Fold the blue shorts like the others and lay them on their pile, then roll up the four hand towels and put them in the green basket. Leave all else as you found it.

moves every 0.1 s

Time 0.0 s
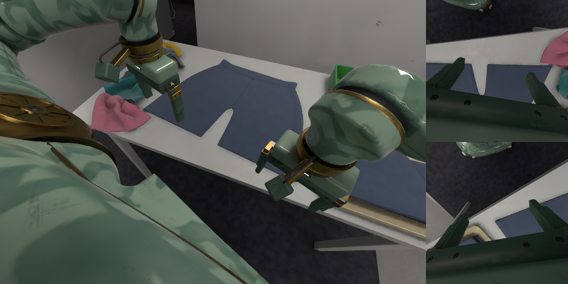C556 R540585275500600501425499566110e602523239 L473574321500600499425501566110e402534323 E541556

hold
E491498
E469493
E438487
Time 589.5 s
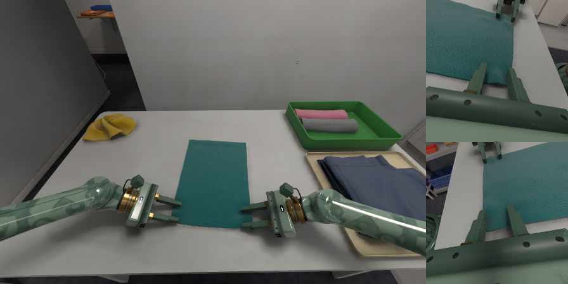C545 R525626295411545505506500600036e627577249 L478628298589545495495500400036e380574256 E500545

hold
hold
hold
hold
hold
hold
hold
hold
hold
R500503500
hold
R500502499
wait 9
R500503500
hold
R500502499
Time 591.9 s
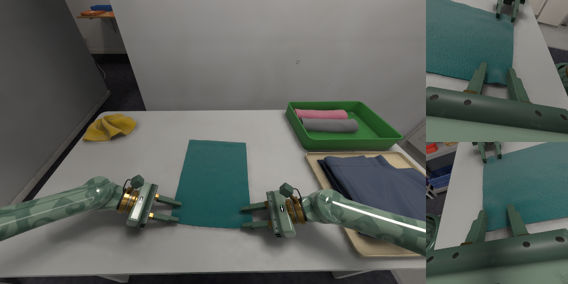C545 R525626295411545506506500600036e627577249 L478628298589545495494500400036e380574256 E500545

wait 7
R500503500
hold
R500502499
hold
hold
hold
hold
hold
R500503500500500499494 L500502500501500501494
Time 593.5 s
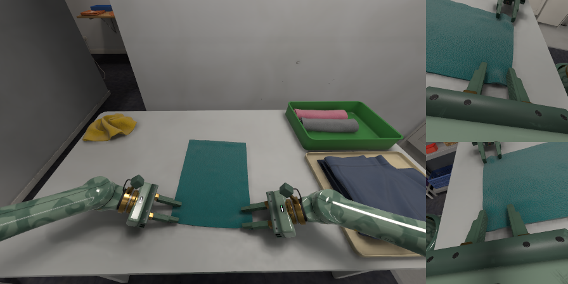C545 R525626295411545506506500600036e627577249 L478628298589545495494500400036e380574256 E500545

hold
R500502499
hold
R500503499499500500494 L500502500500500500494
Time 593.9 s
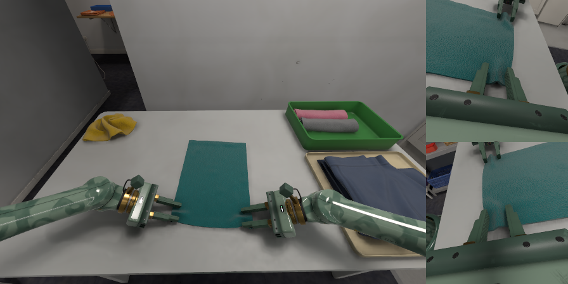C545 R525626295411545506506499600030e627577249 L478628298589545495494501400031e380574256 E500545

hold
R500502500500500499494 L500502500500500501494
hold
R500502499500500499494 L500502500500500501494
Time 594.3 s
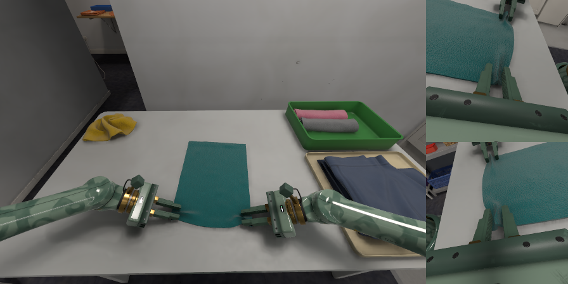C545 R525626295411545506506500600018e627577249 L478628298589545495494501400019e380574256 E500545

hold
R500503499499500500493 L499502499500500500493
R500503499499499500493 L499502500500500500493
R501502499 L500502500
